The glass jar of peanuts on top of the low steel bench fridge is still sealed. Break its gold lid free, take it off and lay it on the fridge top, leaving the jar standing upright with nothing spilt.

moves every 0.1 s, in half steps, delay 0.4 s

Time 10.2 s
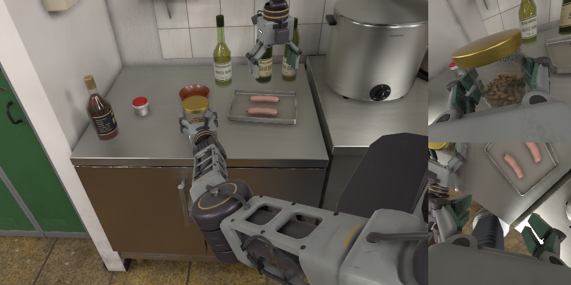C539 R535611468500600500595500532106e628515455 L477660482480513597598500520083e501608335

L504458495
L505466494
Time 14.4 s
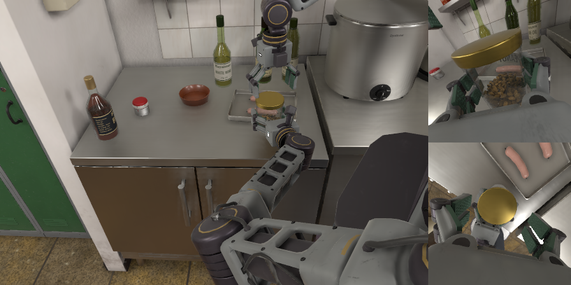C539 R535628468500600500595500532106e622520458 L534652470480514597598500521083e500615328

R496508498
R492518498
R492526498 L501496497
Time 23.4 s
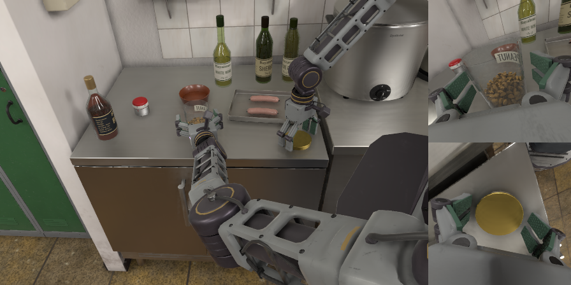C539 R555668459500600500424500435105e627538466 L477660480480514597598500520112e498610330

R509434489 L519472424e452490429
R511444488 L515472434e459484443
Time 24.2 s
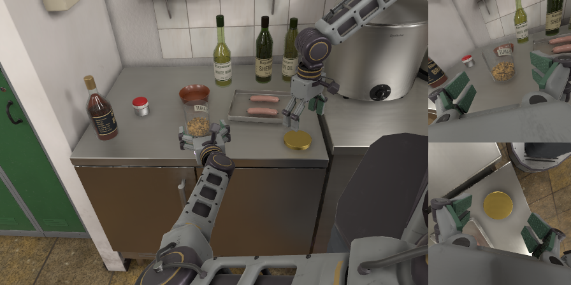C539 R557647456500600500424500435105e641532462 L483654455480515597598500520112e481611305

hold
hold
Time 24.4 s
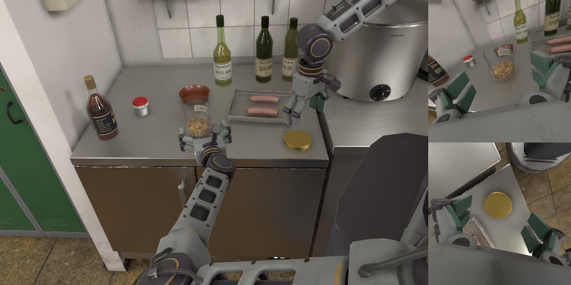C539 R558645456500600500424500435105e642532462 L483653453480514597598500520112e480610303

hold
hold
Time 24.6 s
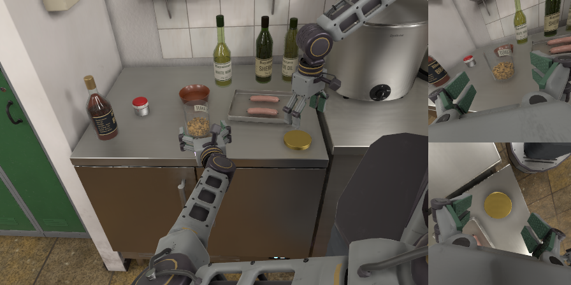C539 R558645456500600500424500435105e642532462 L483652453480514597598500520112e480610303

hold
hold
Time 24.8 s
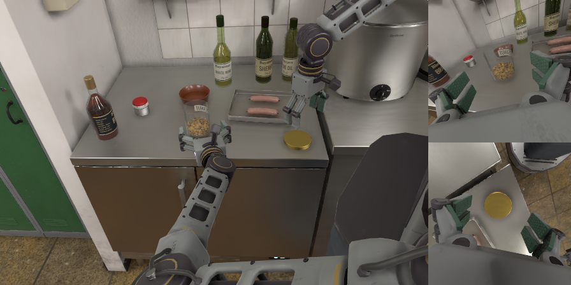C539 R558645456500600500424500435105e642532462 L483652453480514597598500520112e480610303

hold
hold
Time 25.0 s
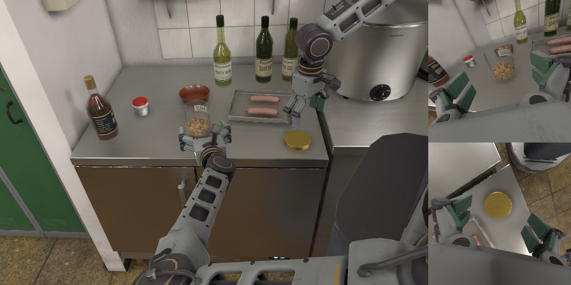C539 R558645456500600500424500435105e642532462 L483652453480514597598500520112e480610303

hold
hold
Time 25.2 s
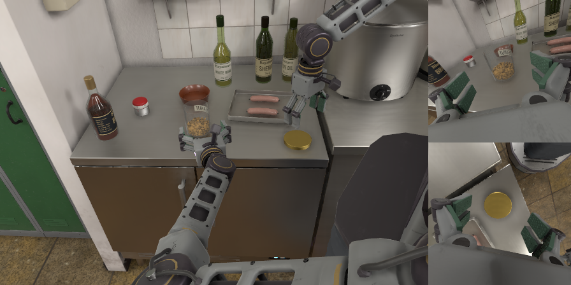C539 R558645456500600500424500435105e642532462 L483652453480514597598500520112e480610303

hold
hold
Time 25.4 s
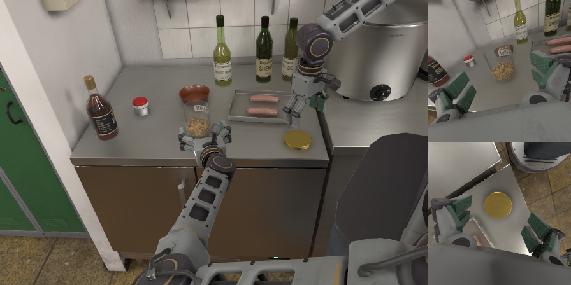C539 R558645456500600500424500435105e642532462 L483652453480514597598500520112e480610303

done
